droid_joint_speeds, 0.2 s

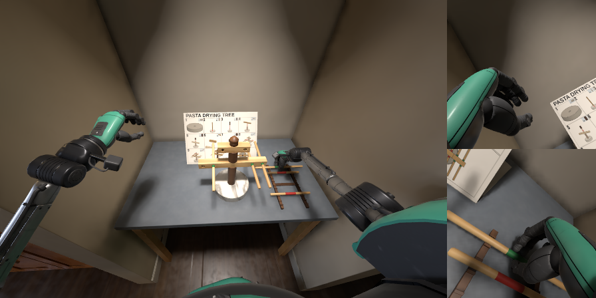R joints 33 37 -25 45 45 -37 0, 568 -478 31, -1 -1 -100, 98 -20 -1, 13, tips 15 33 124, 24 61 126, 6 61 125, -10 40 66, -22 39 60. L joints 14 37 -14 122 29 -31 20, 547 134 402, 68 -39 -63, -61 19 -77, 20, tips 15 -30 125, 21 -64 125, 4 -64 125, -12 -65 122, -28 -67 109. Torso joints 367. Base. Head -15 40. Camera 93 -21 672, 72 -19 -67, -25 -97 1

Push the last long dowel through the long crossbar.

[0.04, -0.07, -0.01, -0.16, 0.03, 0.08, -0.09, 0.87, 0.000, 0.000, 0.000, 0.000, 0.000, 0.000, 0.000, 0.000, 0.000, 0.000, 0.000, 0.000, 0.000, 0.000, 0.000, 0.00, 0.00, 0.00, 0.00, 0.00, 0.00, 0.00, 0.79, 0.000, 0.000, 0.000, 0.000, 0.000, 0.000, 0.000, 0.000, 0.000, 0.000, 0.000, 0.000, 0.000, 0.000, 0.000, 0.000, 0.000, 0.000, 0.00, 0.00, 0.00]
